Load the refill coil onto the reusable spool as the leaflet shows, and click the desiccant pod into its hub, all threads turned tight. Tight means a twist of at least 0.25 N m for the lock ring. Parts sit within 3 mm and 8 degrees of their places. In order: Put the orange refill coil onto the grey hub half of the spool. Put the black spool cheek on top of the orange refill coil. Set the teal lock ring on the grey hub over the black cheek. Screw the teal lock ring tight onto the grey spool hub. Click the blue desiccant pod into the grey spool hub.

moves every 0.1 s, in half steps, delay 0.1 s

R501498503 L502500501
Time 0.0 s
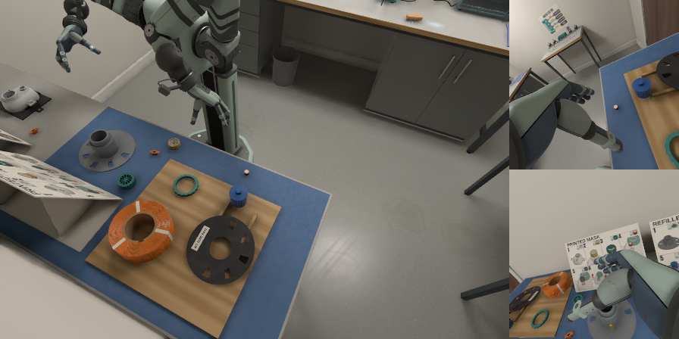C555 R373624439567539437431500427081t513490603i518589604m503590605r489590602e321606545 L470647396498595470400500506081t513510603i518411604m503411605r489410602e483567444

Rm500499500
Ri498500500m500484499r500491501
R502500501i496500500m500463488r500464495 L501498503
Ri496500500m501452468r502446473
Ri497500500m502462463r502455456
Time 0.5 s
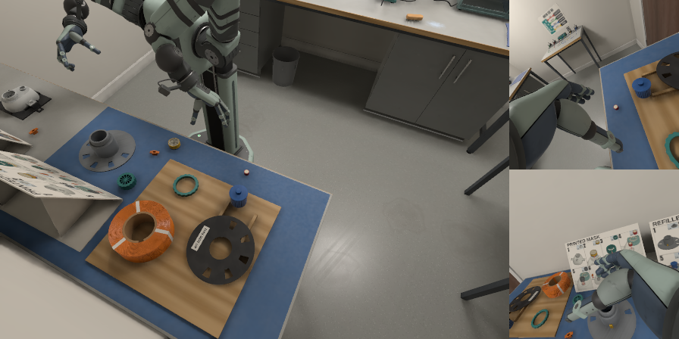C555 R373624439567539437431500427074t513490603i515589604m503564600r489568602e321606545 L470647396498595470400500506081t513510603i518411604m503411605r489410602e483567444

Rm502482471r502478459
Rm501495487r501496477
Rm500498494
Rm500500496r500500497
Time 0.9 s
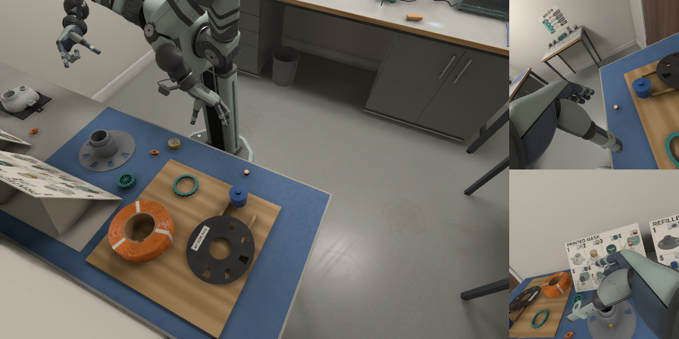C555 R373624439567539437431500427061t513490603i513589604m505537566r491534558e321606545 L470647396498595470400500506081t513510603i518411604m503411605r489410602e483567444

B500502500
B500507501
B499514502
B498522503
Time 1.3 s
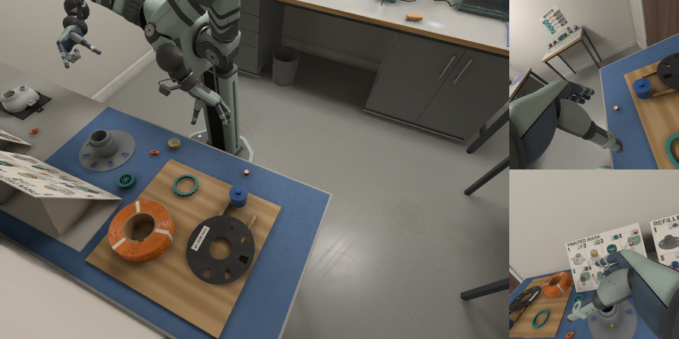C555 R374624438567539437431500427061t513489603i513589604m505537563r491534556e322606545 L471647395499595470400500506081t513510603i518411604m503411605r489410602e484567443

B498529504
B497536505
B497541505
B497546506
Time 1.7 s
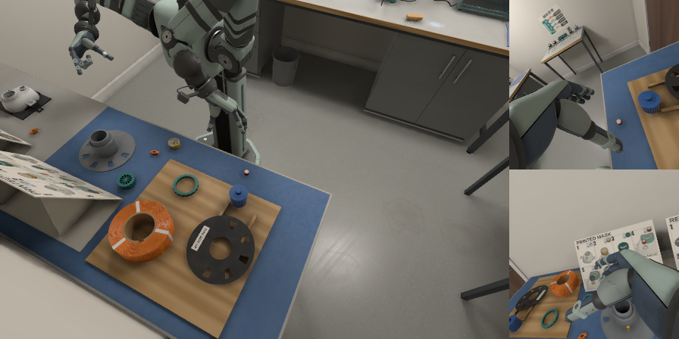C555 R385624431568539438432500426061t513489603i513589604m505537563r491534556e332606536 L483647389499595470400500504081t513510603i518411604m503411605r489410602e495567437

B496552507
B495557508
B495560508
B495563509
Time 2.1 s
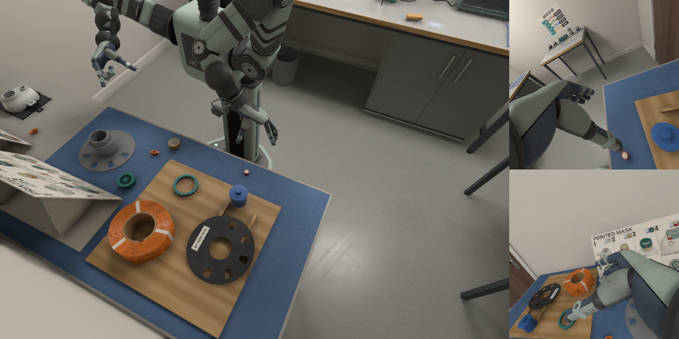C555 R409624416569539439434500425061t513489603i513589604m505537563r491534556e351606523 L508647377499595470400500502081t513510603i518411604m503411605r489410602e516567427

B495566509
B495568509
B495570509
B495570509
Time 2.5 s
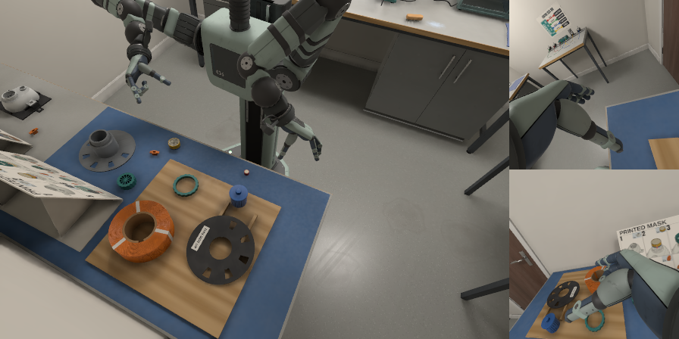C555 R437624400571539441436500423061t513489603i513589604m505537563r491534556e376606505 L537647363500595470400500499081t513510603i518411604m503411605r489410602e544567414

B495570509
B495568509
B495566509
B495564509
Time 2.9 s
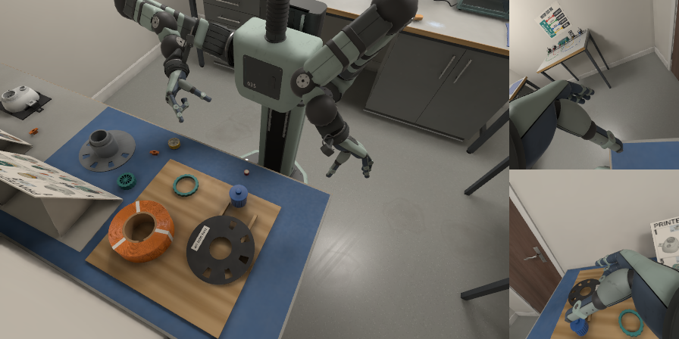C555 R468624383573539443438500421061t513489603i513589604m505537563r491534556e403606487 L568647350501595470400500496081t513510603i518411604m503411605r489410602e573567400

B495562509
B495557508
B496553507
B496548506
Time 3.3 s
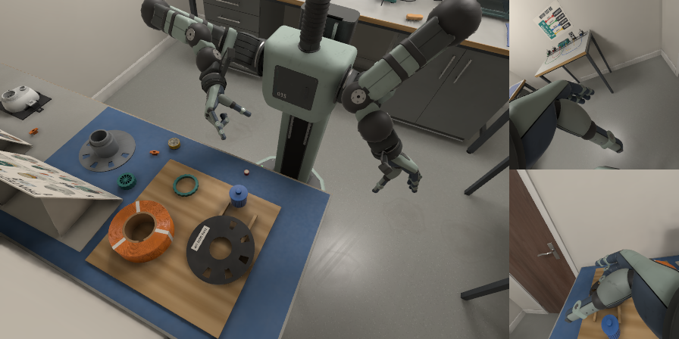C555 R494624370574539445440500420061t513489603i513589604m505537563r491534556e427606472 L596647339502595470400500494081t513510603i518411604m503411605r489410602e600567390

B497542505
B497536505
B498530504
B499523503
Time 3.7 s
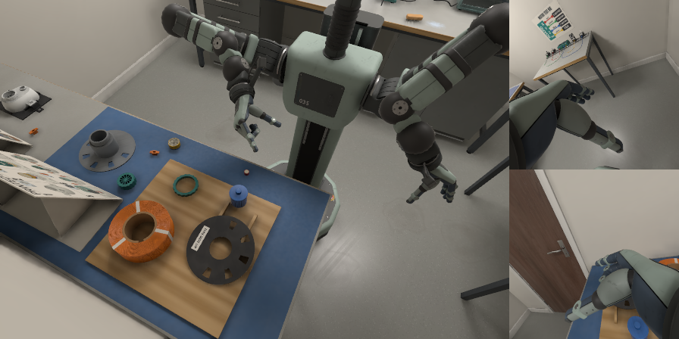C555 R512624362575539446442500419061t513489603i513589604m505537563r491534556e444606462 L614647332502595470400500492081t513510603i518411604m503411605r489410602e618567382

B499516502
B499509501
hold
hold
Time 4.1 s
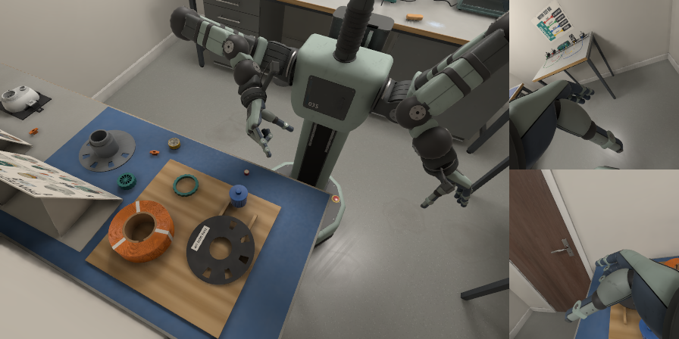C555 R518624359575539447442500418061t513489603i513589604m505537563r491534556e451606458 L620647330502595470400500492081t513510603i518411604m503411605r489410602e626567379

hold
hold
hold
hold
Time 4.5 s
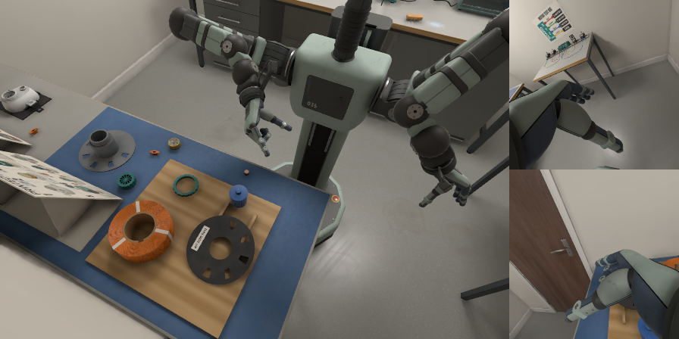C555 R517624359575539447442500418061t513489603i513589604m505537563r491534556e451606458 L619647330502595470400500492081t513510603i518411604m503411605r489410602e626567379

hold
hold
R467518491511512512500t500501500i500499500
R435538480520522522500t500504501i500496501
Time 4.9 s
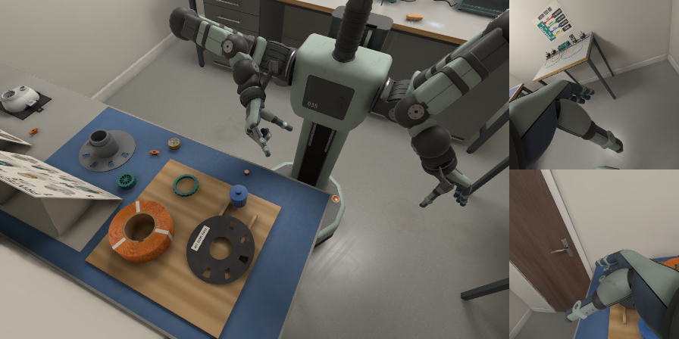C555 R516624359574540446441500419061t513489603i513589604m505537563r491534556e451606458 L619647330502595470400500492081t513510603i518411604m503411605r489410602e626567379

R424544474525526527500t500507501i500493501
R424546474525526527500t500509501i500491501
R426544475525526527500
R426544475525528527500t500505500i500495500
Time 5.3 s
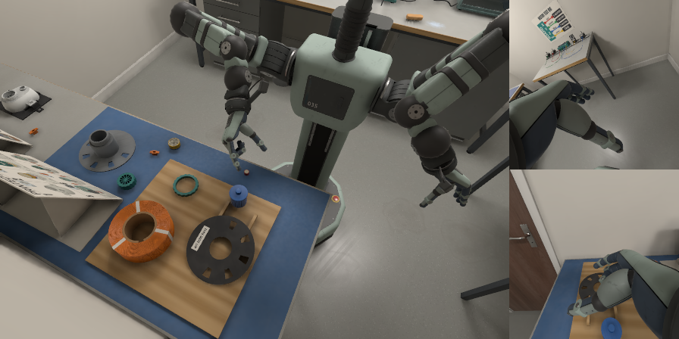C555 R499635353553563444427501432049t513497604i513580605m505537563r491534556e454601454 L619647330502595470400500492081t513510603i518411604m503411605r489410602e626567379

R424544474525528527500t500504501i500495501
R424544474525526527500t500515500i500485500m500500498r500500498
R427546473525526527500t500502500i500498500m500500499r501500500
R427546473525528527500t500509500i500492500m500500498r500500499e531490428
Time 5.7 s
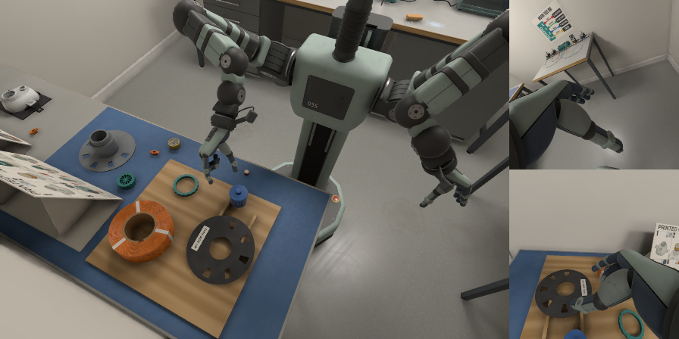C555 R481646347527582449414497448034t513507605i513570606m505537562r491534555e458595443 L619647330502595470400500492081t513510603i518411604m503411605r489410602e626567379

R427544473525528527500t500494499i500508499m500500501r500500501e535494423
R427546473525526527500e548488421
R427548473525526527500e561486419
R425546472523526527500t500497500e565502414
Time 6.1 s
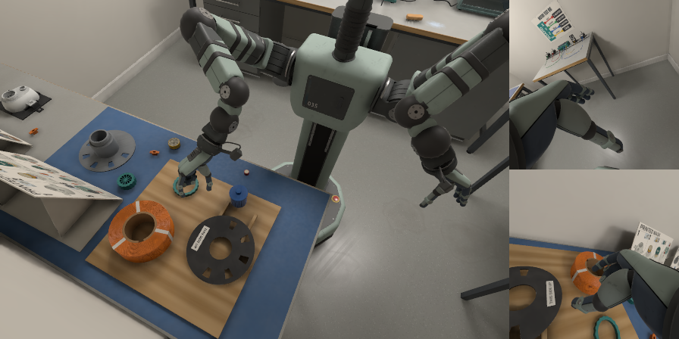C555 R463657342501593464407487465039t513504604i513575605m505537562r492534555e466592427 L619647330502595470400500492081t513510603i518411604m503411605r489410602e626567379

R425546472523526527500e567520409
R423548472525528527500e569540403
R424548470525528527500
R429544472521524526500
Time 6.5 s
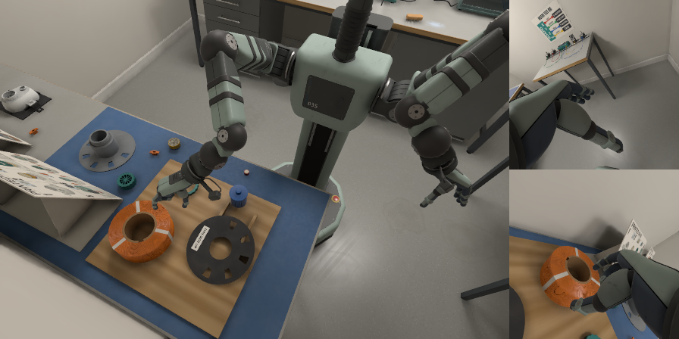C555 R445668336476596485406473481042t513502605i513577605m505537562r492534555e481596407 L620647330502595470400500492081t513510603i518411604m503411605r489410602e626567380

R458528486513514517500
R487508500
hold
hold
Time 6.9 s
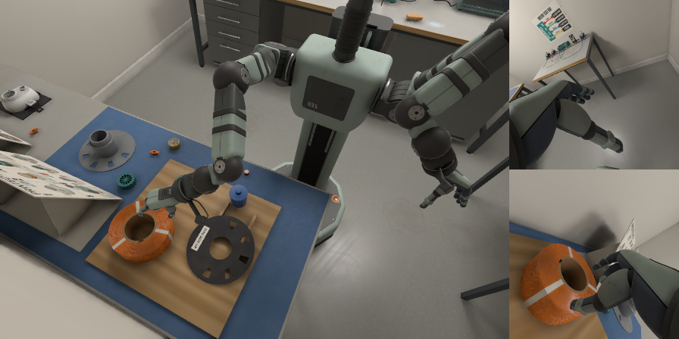C555 R437673333466594496407465487042t513502605i513577605m505537562r492534555e488608395 L620647330502595470400500492081t513510603i518411604m503411605r489410602e626567380

hold
hold
R504530495
R509556492499500497500
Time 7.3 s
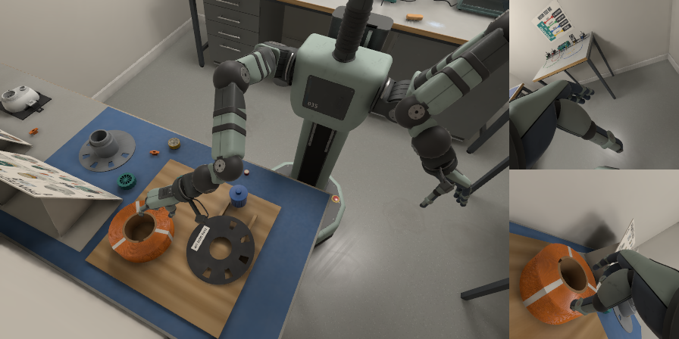C555 R437674333466594495407465487042t513502605i513577605m505537562r492534555e488608395 L620647330502595470400500492081t513510603i518411604m503411605r489410602e626567380

R506552494
R503536499
R501528503
R501524504
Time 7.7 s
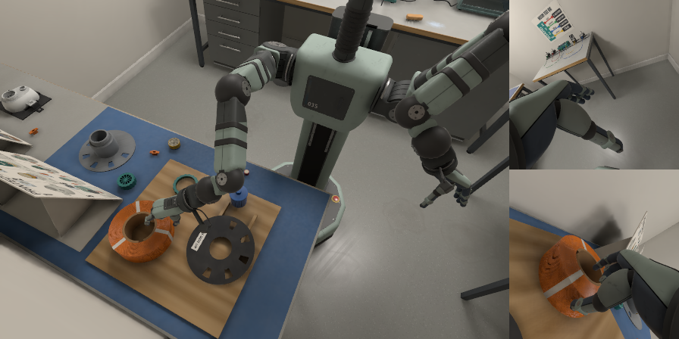C555 R438685331467594495407466487042t513502605i513577605m505537562r492534555e489615392 L620647330502595470400500492081t513510603i518411604m503411605r489410602e626567380

R501522504
R501520503
R499512502
hold
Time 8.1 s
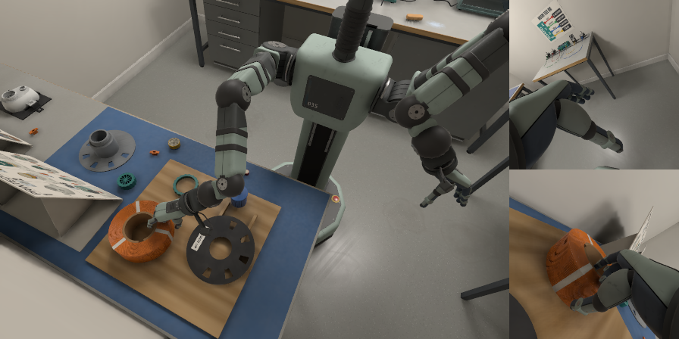C555 R438689331467594495407466487042t513502605i513577605m505537562r492534555e489619391 L620647330502595470400500492081t513510603i518411604m503411605r489410602e626567380

hold
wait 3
R501498504
hold
hold
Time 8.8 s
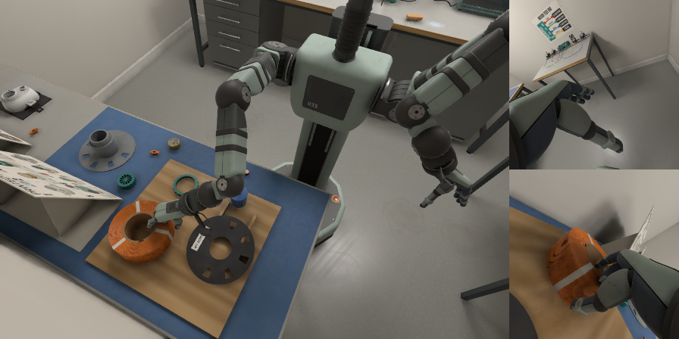C555 R438690331467594495407466487042t513502605i513577605m505537562r492534555e489619391 L620647330502595470400500492081t513510603i518411604m503411605r489410602e626567380

hold
R498496506499498502500t500503500i500494501
R496496505t500507500i500490501
Rt500510500i500488500
Rt500511500i500489500
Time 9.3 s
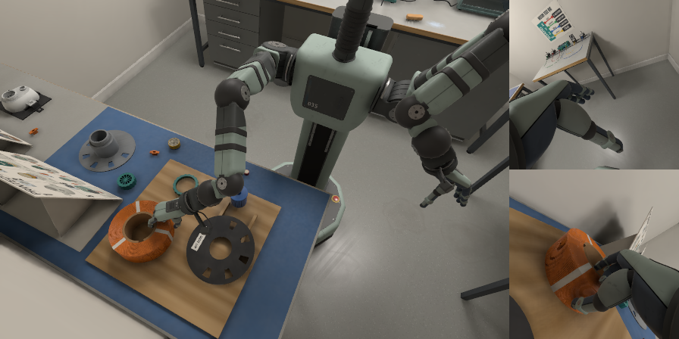C555 R438689332466594494407466486035t513506605i513570606m505537562r492534555e489618392 L620647330502595470400500492081t513510603i518411604m503411605r489410602e626567380

Rt499500500i500489500
Rt500503500i500494500
Rt501519497i502480495m500500498r500500498
Rt503535491i504469488m500500497
Rt504540488i505465485r500500497
Rt504541486i506462483m500500497
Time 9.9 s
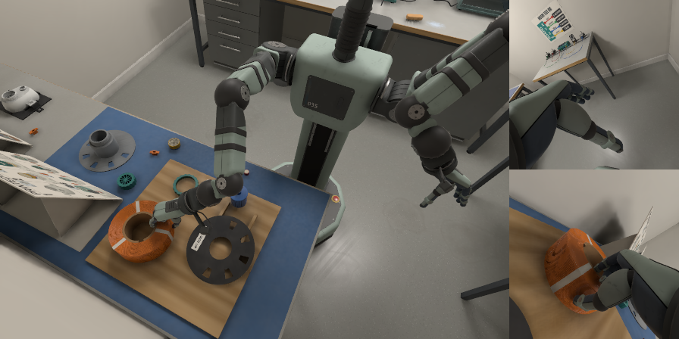C555 R438689332466594495407466486027t513510604i513563605m505537560r492534554e489618392 L620647330502595470400500492081t513510603i518411604m503411605r489410602e626567380

R499492502m500500497r500500498
R499484504499498502500r500500498
R497480514499484504500m500500497r500500498
R495478521499470504500
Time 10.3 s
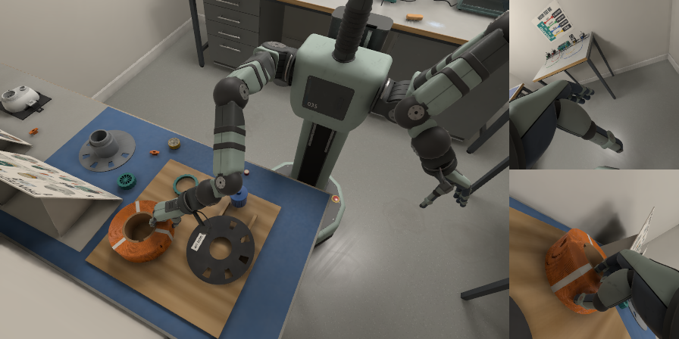C555 R438689332467594494407467484027t513510605i512562605m505537557r492534551e488617392 L619647330502595470400500492081t513510603i518411604m503411605r489410602e626567380

R494482525499466502500t502540486m500500498r500500498
R494484525499464502500m500500498r500500498
R495488521499464504500
R491490520499464504500
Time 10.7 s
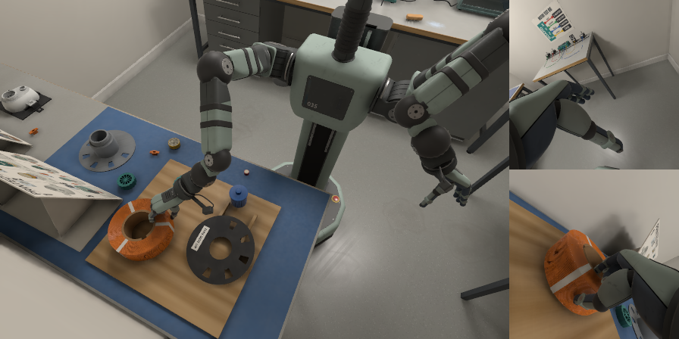C555 R436687337470594486415467460027t512510604i512562605m505537555r492534549e478606403 L619647330502595470400500492081t513510603i518411604m503411605r489410602e626567380

R491492520497464501500m500501498r500501499
R489492520497464501500
R489492520497464503500e469486547
R488492517497462503500e470492545
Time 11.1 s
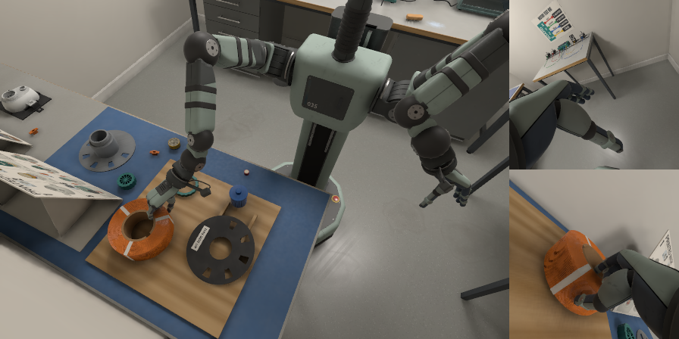C555 R434687340475594479427467441028t512510604i512562605m505538553r492535548e469600415 L619647330502595470400500492081t513510603i518411604m503411605r489410602e626567380

R489492515497462501500r500501499
R487492514497464501500
R487494513497464501500
R486492510497462501500
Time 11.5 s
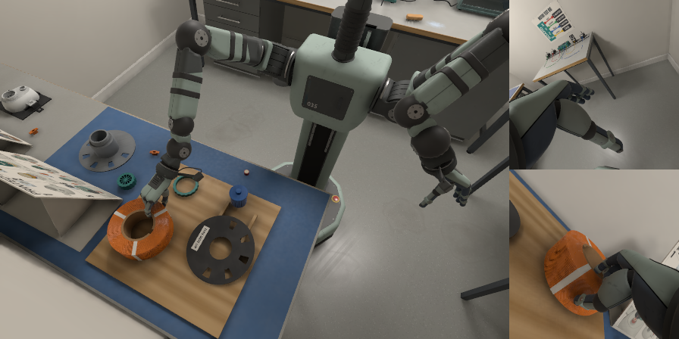C555 R430687343482594472448467421028t512510604i512562605m505538552r492536547e463599425 L619647330502595470400500492081t513510603i518411604m503411605r489410602e626567380

R484492509497462501500
R484492509497462501500
R485492508497462501500
R484494505497464501500
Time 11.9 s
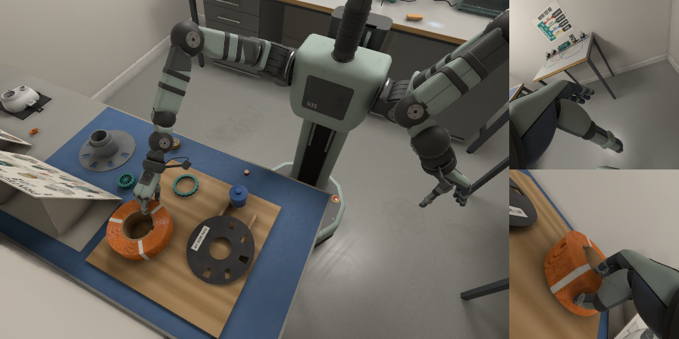C555 R426687345490594468473467410028t513510604i512562605m505538552r492536547e458603432 L619647330503595470400500492081t513510603i518411604m503411605r489410602e626567380

R482500502496464501500
R484506503497466501500
R492508504497478501500
R501504503
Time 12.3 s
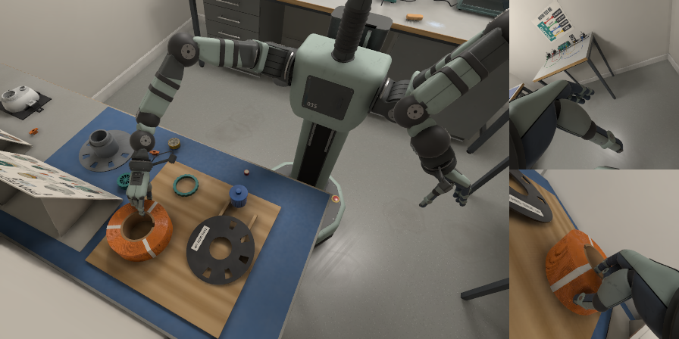C555 R422688346498594466497466406028t514510604i512562605m505538552r492536547e454611432 L619647330503595470400500492081t513510603i518411604m503411605r489410602e626567380

R505502504t500541486
hold
hold
hold
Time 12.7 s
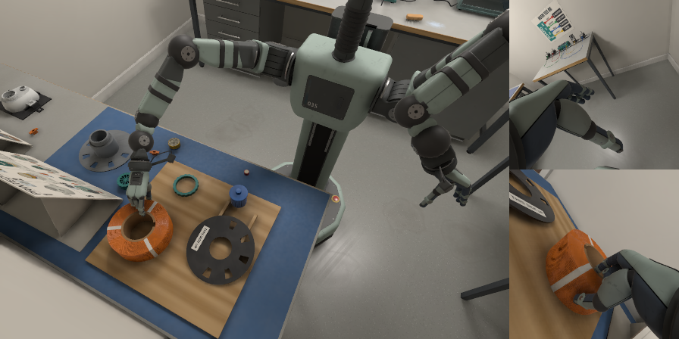C555 R422689346499594465498465406027t513510604i512562605m505538552r492536547e453613432 L619647330502595470400500492081t513510603i518411604m503411605r489410602e626567380

R501494503
hold
hold
hold
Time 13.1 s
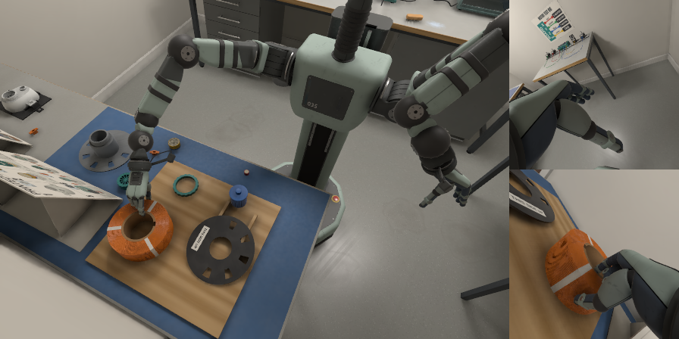C555 R422689346499594466498466406027t512510604i512562605m505538552r492536547e453613432 L619647330502595470400500492081t513510603i518411604m503411605r489410602e626567380

R503494503500500500500
hold
hold
hold
R503498499t501530493i505472490
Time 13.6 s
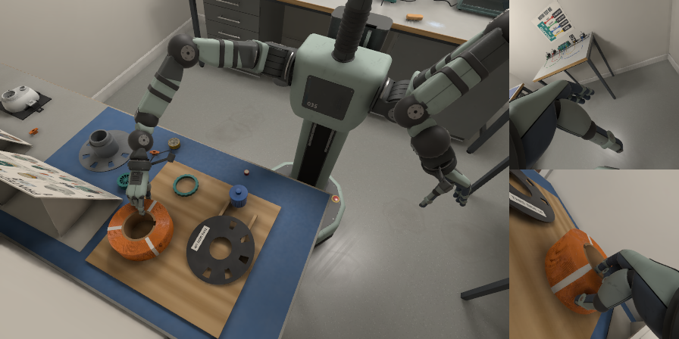C555 R422688346499594466497466406027t511510604i512562605m505538552r492536547e453612433 L619647330503595470400500492081t513510603i518411604m503411605r489410602e626567380

R503502499t500509499i501491498
R504504499t500499500i500501500
R504506499
Ri500501500
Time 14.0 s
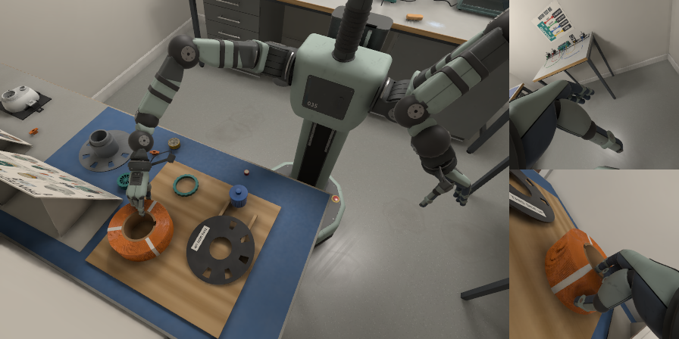C555 R422689346499594466498466406030t511508604i511564605m505538552r492536547e453613432 L619647331502595470400500492081t513510603i518411604m503411605r489410602e626567380

Rt501500500
Rt501498500i500503500
Rt501496500i500506500m500499503r500499503
Rt501495500i501509500m500500505r500499504
Rt501494500i501510500m500500506r500499504
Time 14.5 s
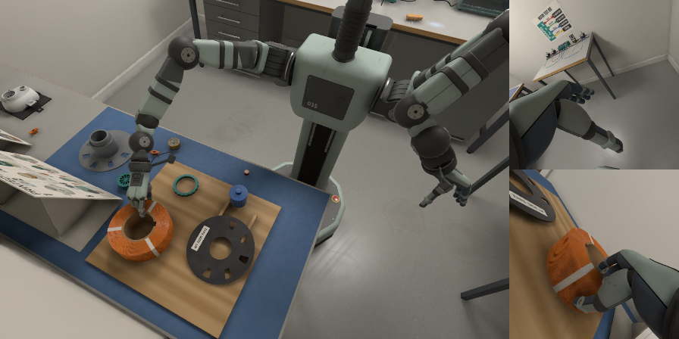C555 R422690346499594466498466406034t512506604i511567605m505538553r492536548e453613432 L619647330502595470400500492081t513510603i518411604m503411605r489410602e626567380

Rt501497500m500500505r500499505
Rm500500504r500499504
Rm500499504r500499504
hold
